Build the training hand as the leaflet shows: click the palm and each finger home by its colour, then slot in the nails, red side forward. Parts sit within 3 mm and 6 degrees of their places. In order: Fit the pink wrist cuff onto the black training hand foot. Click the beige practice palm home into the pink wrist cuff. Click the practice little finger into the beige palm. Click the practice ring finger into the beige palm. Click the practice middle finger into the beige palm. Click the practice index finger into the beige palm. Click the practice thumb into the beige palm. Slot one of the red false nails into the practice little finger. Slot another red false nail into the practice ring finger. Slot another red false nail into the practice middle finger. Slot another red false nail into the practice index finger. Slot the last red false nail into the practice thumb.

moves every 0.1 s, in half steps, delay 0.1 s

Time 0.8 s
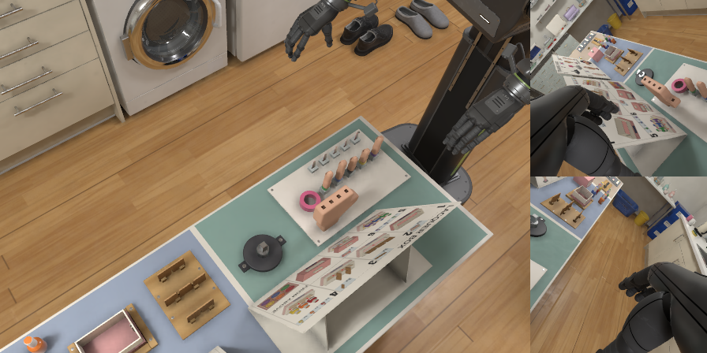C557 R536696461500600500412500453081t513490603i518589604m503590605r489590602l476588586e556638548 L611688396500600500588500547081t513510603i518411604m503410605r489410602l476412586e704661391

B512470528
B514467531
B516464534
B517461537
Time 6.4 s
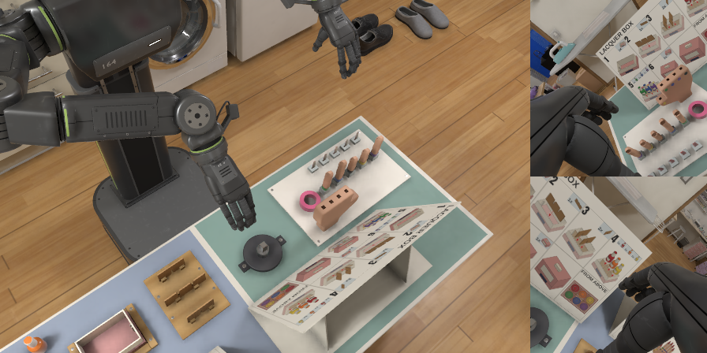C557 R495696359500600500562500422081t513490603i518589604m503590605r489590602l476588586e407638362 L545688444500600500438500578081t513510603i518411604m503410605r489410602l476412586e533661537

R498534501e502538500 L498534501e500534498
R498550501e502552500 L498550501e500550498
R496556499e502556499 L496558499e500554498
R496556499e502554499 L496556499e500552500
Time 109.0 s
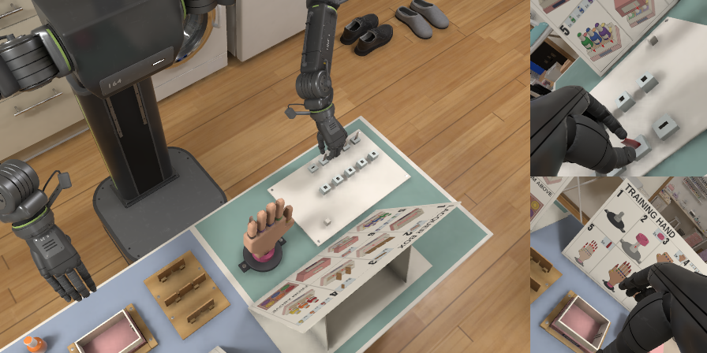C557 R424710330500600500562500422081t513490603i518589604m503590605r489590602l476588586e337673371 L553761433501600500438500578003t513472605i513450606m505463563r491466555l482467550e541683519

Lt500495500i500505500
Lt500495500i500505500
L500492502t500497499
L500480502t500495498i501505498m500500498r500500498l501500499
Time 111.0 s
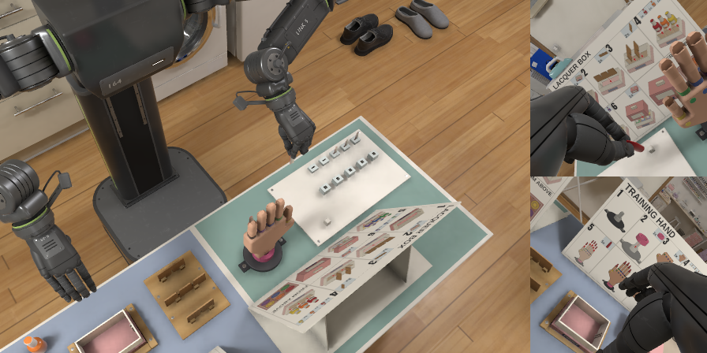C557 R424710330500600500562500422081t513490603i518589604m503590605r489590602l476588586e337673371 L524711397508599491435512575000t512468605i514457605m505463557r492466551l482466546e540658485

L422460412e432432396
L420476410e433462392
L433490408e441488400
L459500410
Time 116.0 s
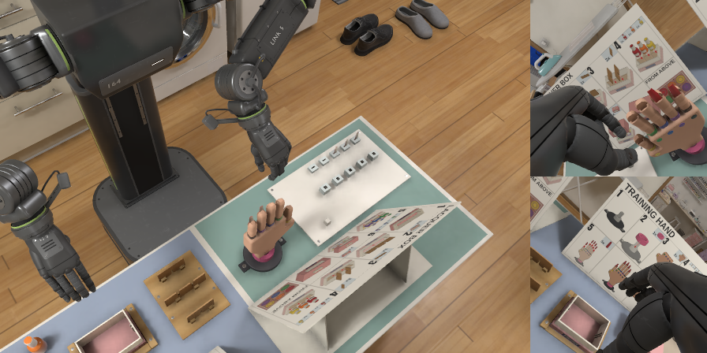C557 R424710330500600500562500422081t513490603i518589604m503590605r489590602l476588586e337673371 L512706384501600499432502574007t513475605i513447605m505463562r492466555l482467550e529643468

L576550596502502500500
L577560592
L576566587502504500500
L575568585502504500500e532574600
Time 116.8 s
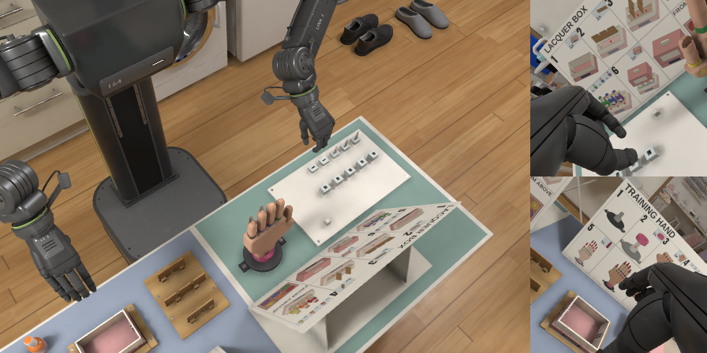C557 R424710330500600500562500422081t513490603i518589604m503590605r489590602l476588586e337673371 L539726415501600499435501576007t513475605i513447605m505463562r492466555l482467550e542665506

L573568583500504500500
L573568583500504500500
L568574577
L557586565502502500500
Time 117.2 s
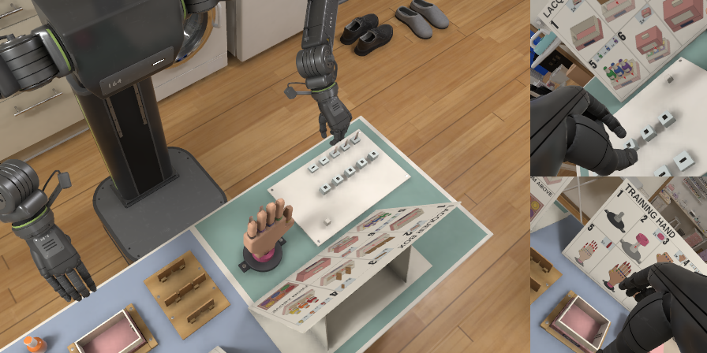C557 R424710330500600500562500422081t513490603i518589604m503590605r489590602l476588586e337674371 L552739430500600499437501578007t513475605i513447605m505463562r492466555l482467550e540676522

Re502496499 L539588544e494532517
L521578523
L510562511500500498500
L501548504
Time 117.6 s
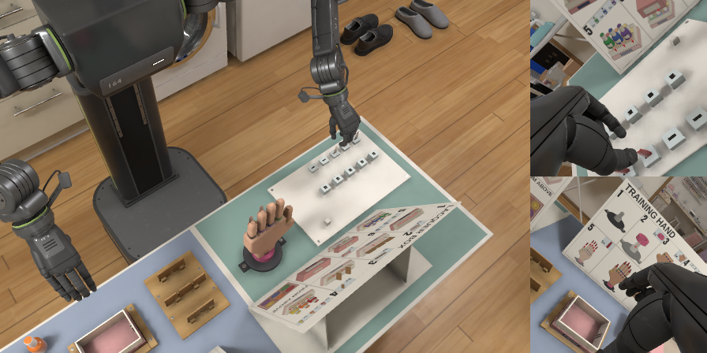C557 R424710330500600500562500422081t513490603i518589604m503590605r489590602l476588586e337673371 L561754439500600500438499578007t513475605i513447605m505463562r492466555l482467550e538682527

L500534502
L498518501
hold
hold
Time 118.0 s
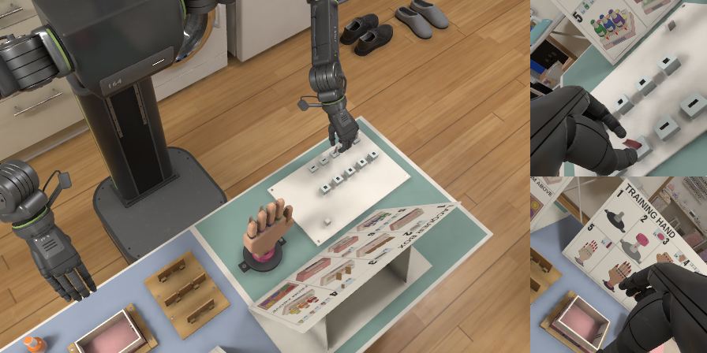C557 R424710330500600500562500422081t513490603i518589604m503590605r489590602l476588586e337673371 L561761439500600500438500579007t513475605i513447605m505463562r492466555l482467550e539684525

hold
Lt499494500i500503501
hold
Lt499494500i500505500
Lt500494500i501507500
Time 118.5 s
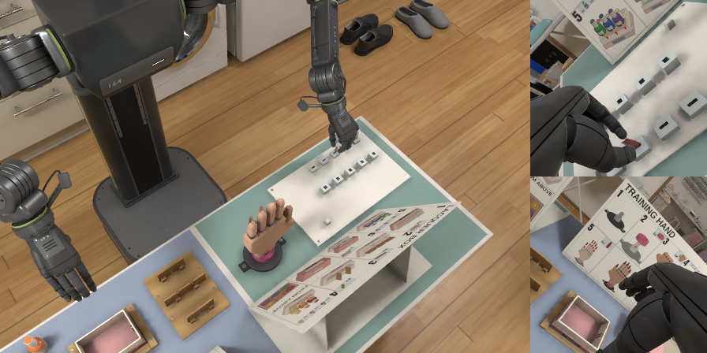C557 R424710330500600500562500422081t513490603i518589604m503590605r489590602l476588586e337673371 L561761439500600500438500578003t512471605i513449606m505463562r492466555l482467550e539684525

Lt500494500i501507500
Li501506499
L500494502t501494498i501507498m500500499
L500482502i501506498m500500497r500500498l500500498
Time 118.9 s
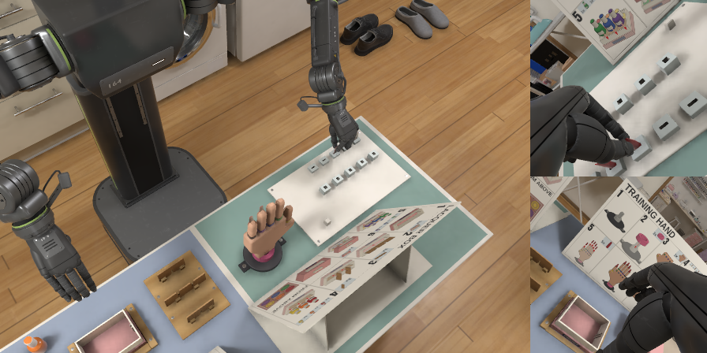C557 R424710330500600500562500422081t513490603i518589604m503590605r489590602l476588586e337673371 L561761439500600500438500578000t512466605i514454606m505463562r492466555l482467550e539684525

L496460499t501492498i501507498
L493438494m500500497r500500498l500500498
L484422482498500500500r500500498l500500498
L469410464
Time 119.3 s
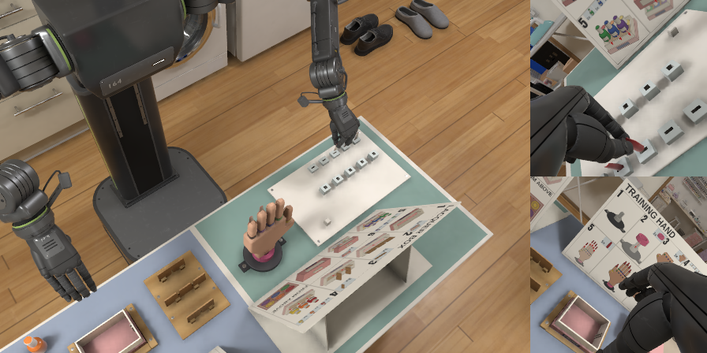C557 R424710330500600500562500422081t513490603i518589604m503590605r489590602l476588586e337673371 L561755439500600500438500578000t512466605i514455606m505463559r492466553l482467548e538683527

L455410444497498497500
L443416429497498497500
L437424420495498497500e523468429
L433428417495498497500e522464421
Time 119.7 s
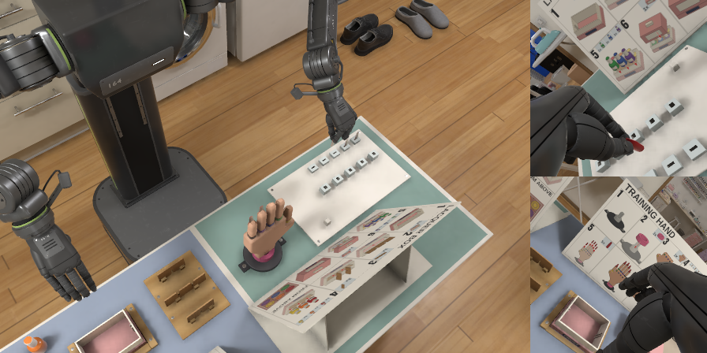C557 R424710330500600500562500422081t513490603i518589604m503590605r489590602l476588586e337673371 L554740430502600498437502578000t512466605i514455606m505463558r492466552l482467546e540680523

L433428417495498497500e518460412
L433430417495498497500e513458407
L433428417495498497500
L433428417495498497500
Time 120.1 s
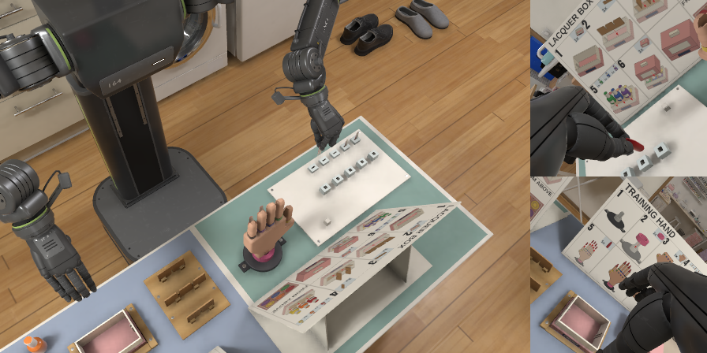C557 R424710330500600500562500422081t513490603i518589604m503590605r489590602l476588586e337673371 L543727415504600495436506577000t512466605i514455606m505463558r492466552l482467546e543673508

L433428419495498497500
L433430419495498497500e485450398
L433430417495498497500e472430399
L433428417495498497500e457412402
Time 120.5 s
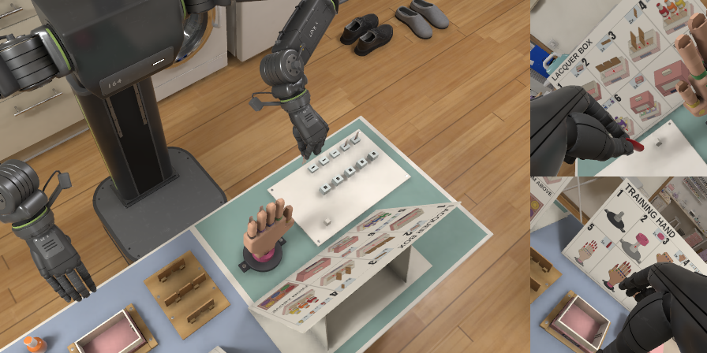C557 R424710330500600500562500422081t513490603i518589604m503590605r489590602l476588586e337673371 L532715400506600493435509576000t512466605i514455606m505463558r492466552l482467546e543665491

L434432415495498497500e445408403
L434442413495498497500e438422404
L438460412495498497500e440450404
L448482414e448480408
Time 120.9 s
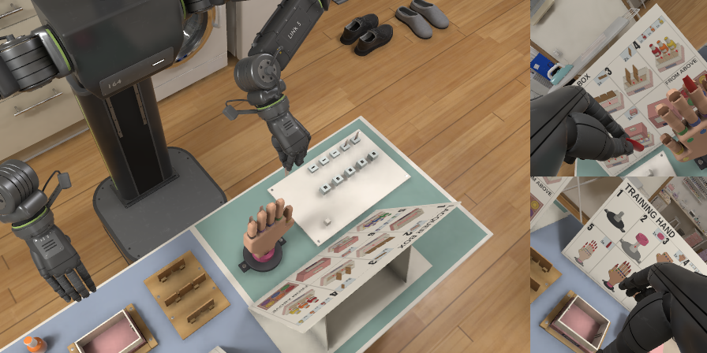C557 R424710330500600500562500422081t513490603i518589604m503590605r489590602l476588586e337673371 L520703384508599491434512574000t512466605i514455606m505463558r492466552l482467546e534650473

L461502429
L476520451
L489522475
L498516491
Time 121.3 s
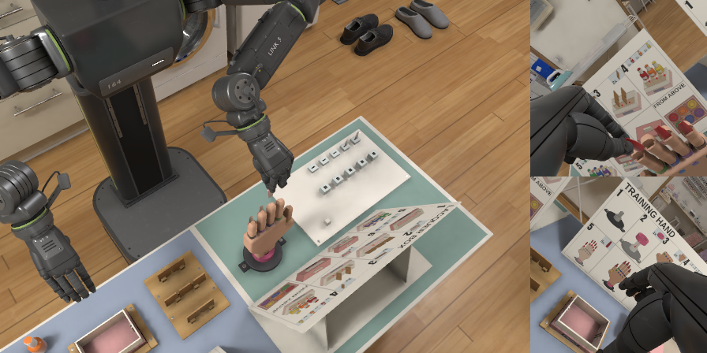C557 R424710330500600500562500422081t513490603i518589604m503590605r489590602l476588586e337673371 L512702370509599490434514574000t512466605i514455606m505463558r492466552l482467546e527648460

hold
hold
hold
hold
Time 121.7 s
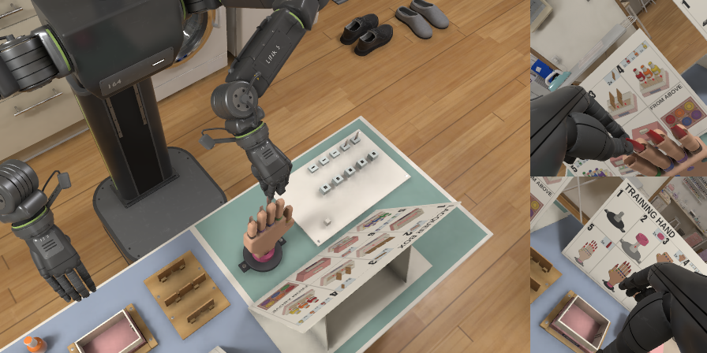C557 R424710330500600500562500422081t513490603i518589604m503590605r489590602l476588586e337673371 L512704368509599489434514574000t512466605i514455606m505463558r492466552l482467546e527649458

hold
L501498504
L503498507
hold
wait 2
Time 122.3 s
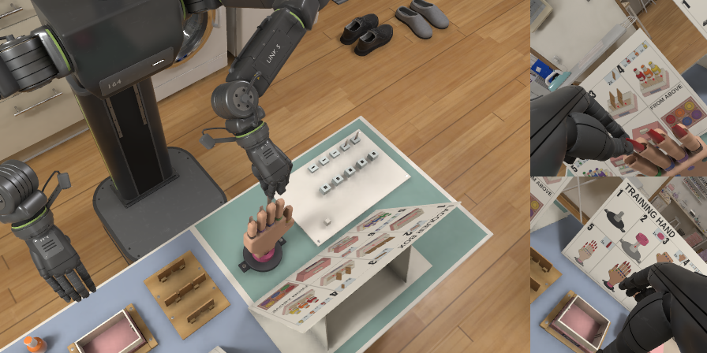C557 R424710330500600500562500422081t513490603i518589604m503590605r489590602l476588586e337673371 L512704369509599489434514574000t512466605i514455606m505463558r492466552l482467546e527649458

L502500500
L502500500500502500500
L502500499
L504500499500502500500
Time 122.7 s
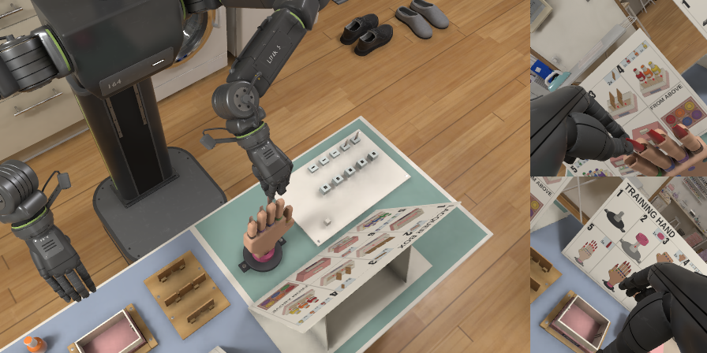C557 R424710330500600500562500422081t513490603i518589604m503590605r489590602l476588586e337673371 L512705368509599489435514574000t512466605i514455606m505463558r492466552l482467546e527649458

L504502501500502500500
L504506501
L501508502502500500500
L501510502501500502500
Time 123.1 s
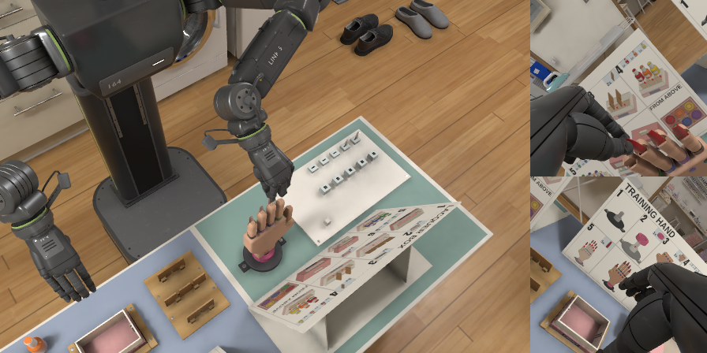C557 R424710330500600500562500422081t513490603i518589604m503590605r489590602l476588586e337673371 L513705368509599489435514575000t512466605i514455606m505463558r492466552l482467546e527650458

L501510502503500503500
L502508500505500505500
L502506500507500506500
L502506499507500506500
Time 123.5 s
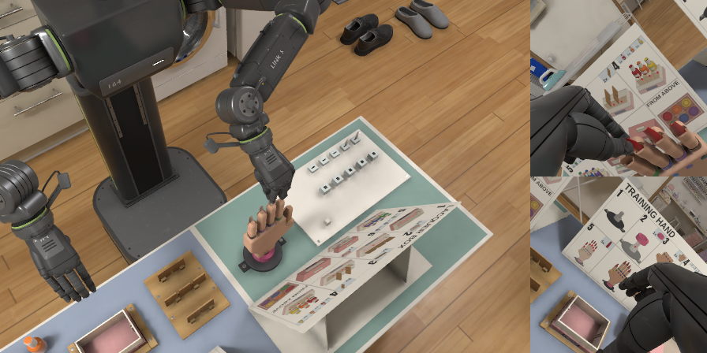C557 R424710330500600500562500422081t513490603i518589604m503590605r489590602l476588586e337673371 L513707368507599492435511575000t512466605i514455606m505463558r492466552l482467546e527651457

hold
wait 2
Lt501494498i501504499m500500499r500499499
Lt500498500i500501500r500500499
L501500502t500501500i500499500m500500501r500501500
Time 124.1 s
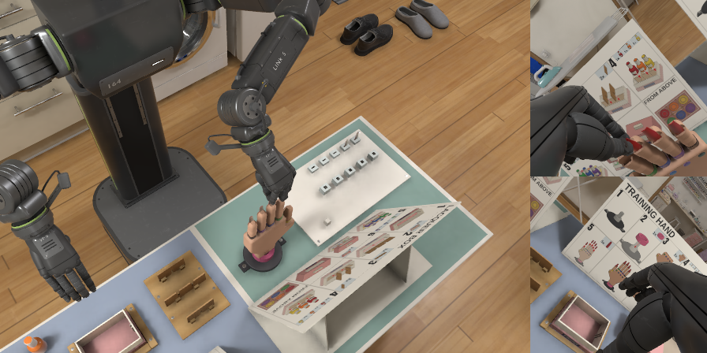C557 R424710330500600500562500422081t513490603i518589604m503590605r489590602l476588586e337673371 L513708368505600494435507575000t512466606i514456606m505463558r492466552l482467546e527652457

Lt500501500m500500501r500501501
Lt501501499i500498500
Lt500502499i499496500
Lt501504499i499492500l500500501
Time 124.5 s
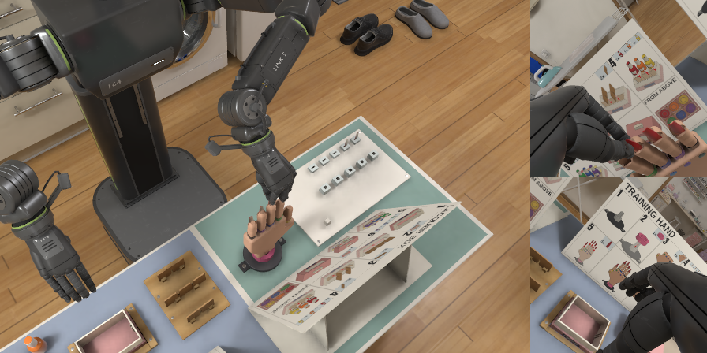C557 R424710330500600500562500422081t513490603i518589604m503590605r489590602l476588586e337673371 L513708367505600494435507575000t512469606i514456606m505463558r492467552l482467546e527652457

Lt500508499i498487499m500500502r500500502
Lt501506499i499491499m500500503l500500501
Lt500503500i499496500m500500502l500500501
Lm500500502r500500502l500500501
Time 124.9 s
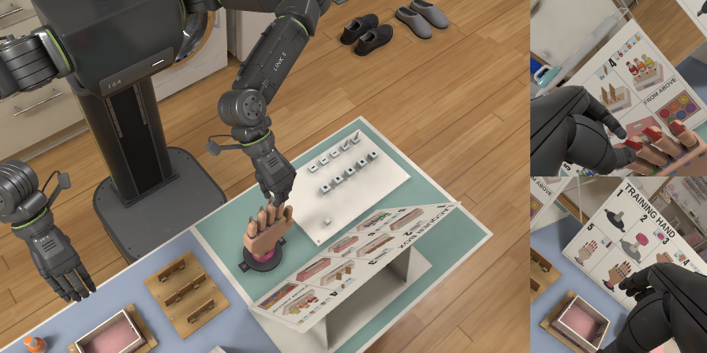C557 R424710330500600500562500422081t513490603i518589604m503590605r489590602l476588586e337673371 L513708367505600494435507575007t512475605i513447605m505463560r492467553l482467547e527652457

Lt500499500i500501500l500500501
L501494504l500500501
L501478506l501500502
L503464513
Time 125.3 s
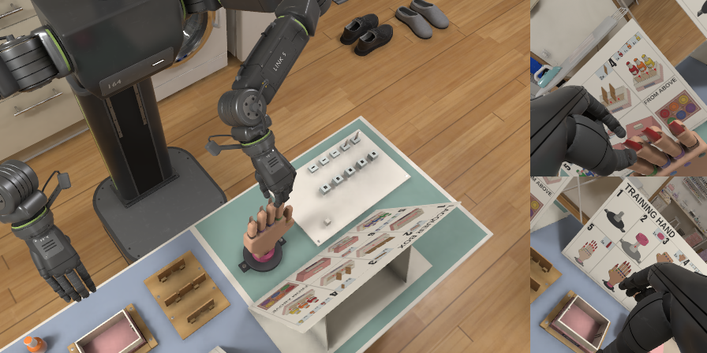C557 R424710330500600500562500422081t513490603i518589604m503590605r489590602l476588586e337673371 L513708367505600494435507575007t512475605i513447605m505463562r492467555l482467548e527652457

L515462534e511480533
L529476562e524484557
L546498587502500500500e539494581
L557518599e548512593
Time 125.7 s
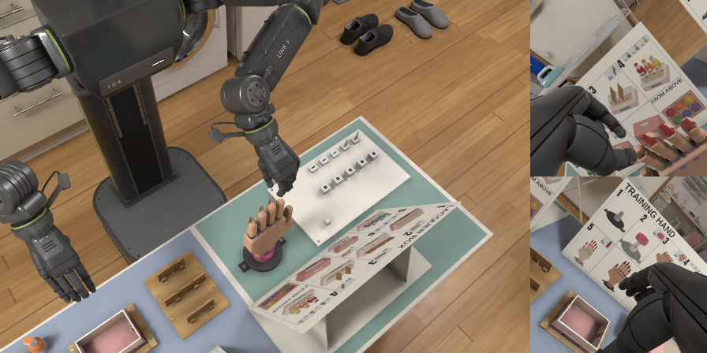C557 R424710330500600500562500422081t513490603i518589604m503590605r489590602l476588586e337673371 L515702372505600494435508575007t512474604i513447605m505463562r492467555l482467550e529649462

L565538601503502503500e549526598
L568552598e545536599
L570560596503502503500e537542597
L569562594
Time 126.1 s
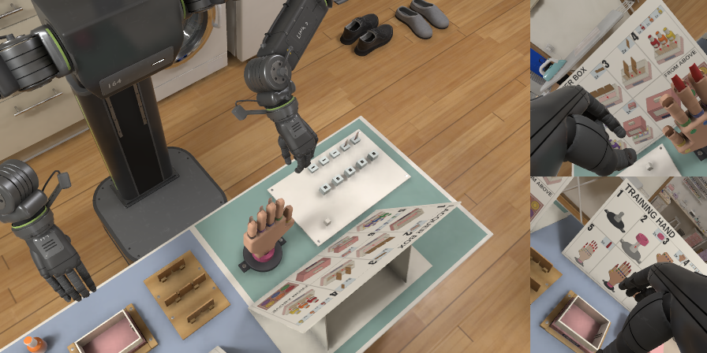C557 R424710330500600500562500422081t513490603i518589604m503590605r489590602l476588586e337673371 L526708389504600495435506576007t512474604i513447605m505463562r492467555l482467550e537652479

L569562594504502501500
L569562594504502501500
L569562592
L569562592503502503500
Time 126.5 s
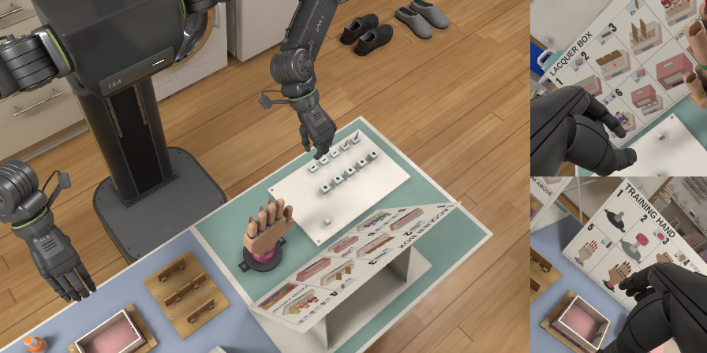C557 R424710330500600500562500422081t513490603i518589604m503590605r489590602l476588586e337673371 L538719406503600496436505577007t512474604i513447605m505463562r492467555l482467550e542661498

L569562592
L569562592
L567562592502502500500
L567560592
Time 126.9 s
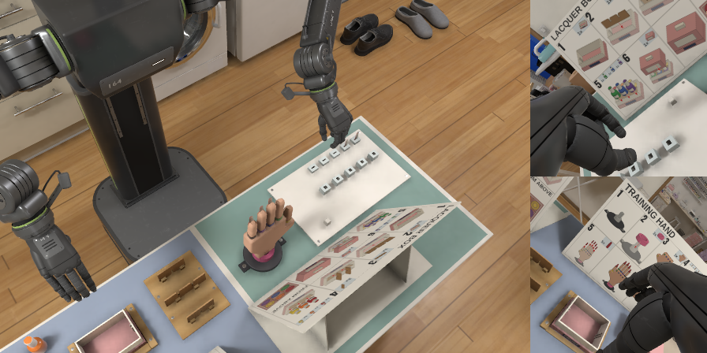C557 R424710330500600500562500422081t513490603i518589604m503590605r489590602l476588586e337673371 L551730422502600498437503578007t512474604i513447605m505463562r492467555l482467550e542671515

L569560594504502501500
L567564592
L558574577
L544586557502500500500
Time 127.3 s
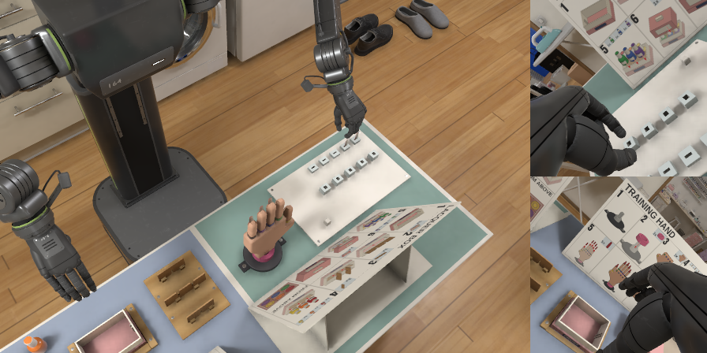C557 R424710330500600500562500422081t513490603i518589604m503590605r489590602l476588586e337673371 L563741438501600499438501579007t512474604i513447605m505463562r492467555l482467550e537679529

L527580535
L512568517
L504554507
L500542502
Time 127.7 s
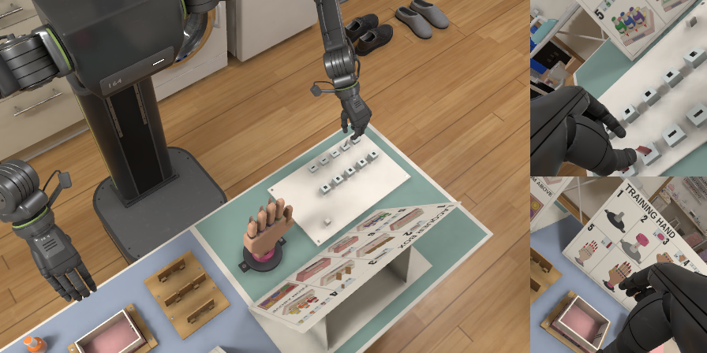C557 R424710330500600500562500422081t513490603i518589604m503590605r489590602l476588586e337673371 L569755445500600500438500579007t512474604i513447605m505463562r492467555l482467550e536682531

L498526501
hold
hold
hold
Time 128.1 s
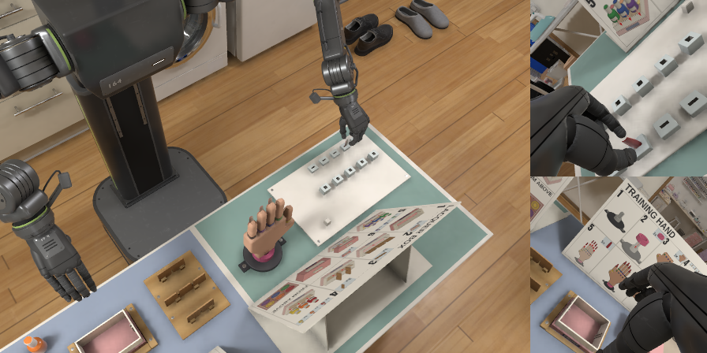C557 R424710330500600500562500422081t513490603i518589604m503590605r489590602l476588586e337673371 L569761446500600500438500579007t512474604i513447605m505463562r492467555l482467550e537683529

L500498500
hold
Lt500497500i500503500
L498498500t500495500i500505500
Li501505500
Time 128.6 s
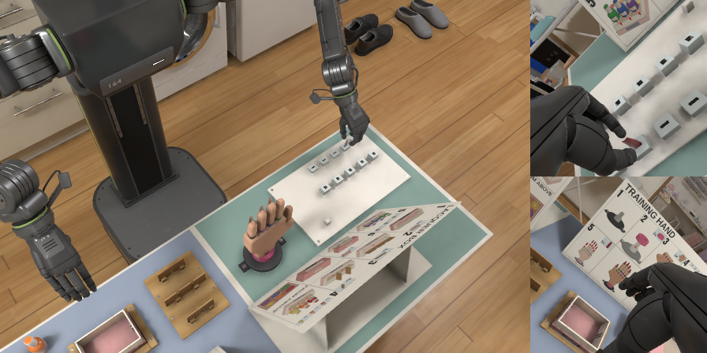C557 R424710330500600500562500422081t513490603i518589604m503590605r489590602l476588586e337673371 L569761446500600500438500579006t512474604i513447605m505463562r492467555l482467550e537683529

L498498500t500495500i501505500
Lt500495500i501505500
Lt500495500i500505500
Lt500495500i500505500
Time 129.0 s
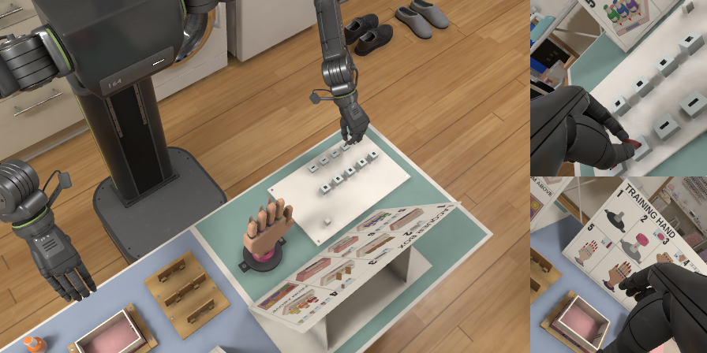C557 R424710330500600500562500422081t513490603i518589604m503590605r489590602l476588586e337673371 L569761445501600500438500579000t513468605i514453606m505463562r492467555l482467550e538683529

Lt501497498i501504498
Lt501496498i501505498m500500498r500500498l500500498
Lt501493498i501507498m500500497
Lr500500497l500500498
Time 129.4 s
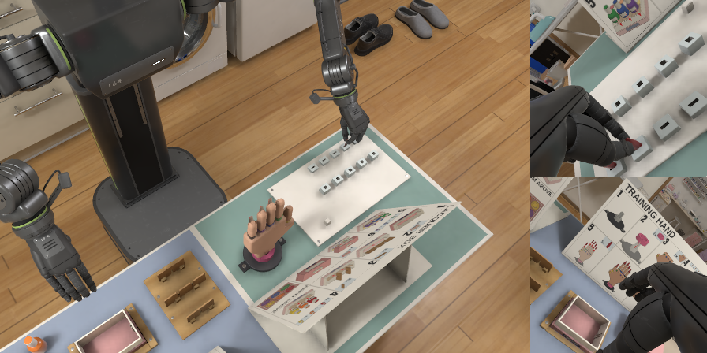C557 R424710330500600500562500422081t513490603i518589604m503590605r489590602l476588586e337673371 L569761445501600500438500579000t513467604i514455605m505463562r492467555l482467550e538683529

L498486500m500500497l500500498
L498472500
L495448497
L490428491t500494498r500499499
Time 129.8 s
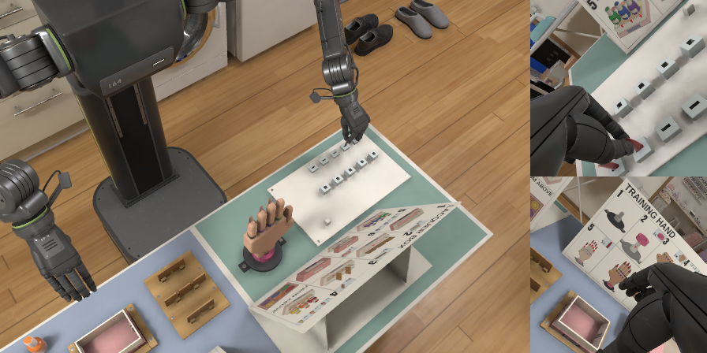C557 R424710330500600500562500422081t513490603i518589604m503590605r489590602l476588586e337673371 L569759445500600500438500579000t513466605i514455606m505463558r492467552l482467547e537683529

L474414471498500500500
L458410451497498497500
L444416432497498497500
L437424420497498497500
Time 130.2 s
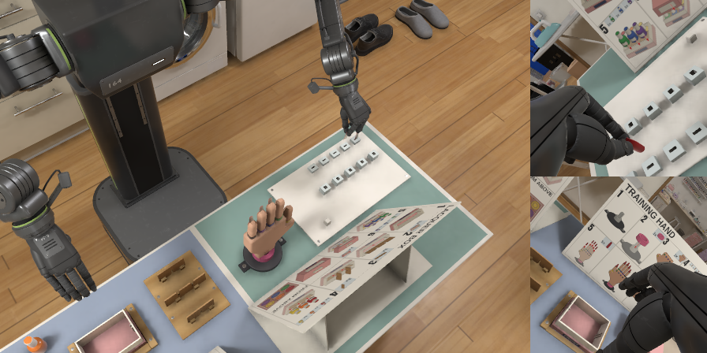C557 R424710330500600500562500422081t513490603i518589604m503590605r489590602l476588586e337673371 L565745441501600499438501578000t512466605i514455606m505463558r492466551l482467547e537681531

L432430414495498497500
L430432414495498497500
L429432416495498497500
L429432416495498497500
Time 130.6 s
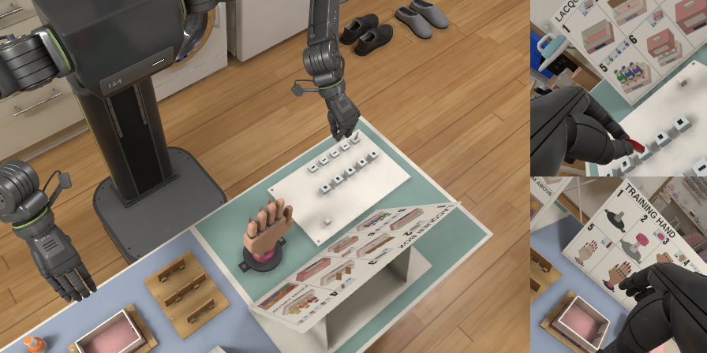C557 R424710330500600500562500422081t513490603i518589604m503590605r489590602l476588586e337673371 L554733426503600497437505577000t512466605i514455606m505463558r492466551l482467547e541677520

L429434416495498497500
L428434413495498497500
L430432414495498497500
L429432416495498497500
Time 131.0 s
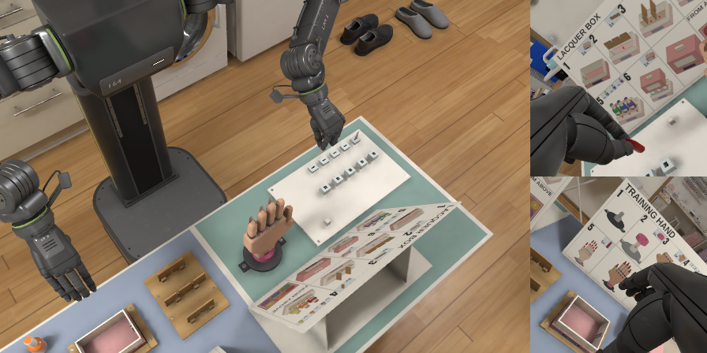C557 R424710330500600500562500422081t513490603i518589604m503590605r489590602l476588586e337673371 L542721410506600494436508576000t512466605i514455606m505463558r492466551l482467547e544670504

L429432416495498497500e485448398
L427434415495498497500e471428397
L428440411495498497500e455414393
L433452408495498497500e449428394
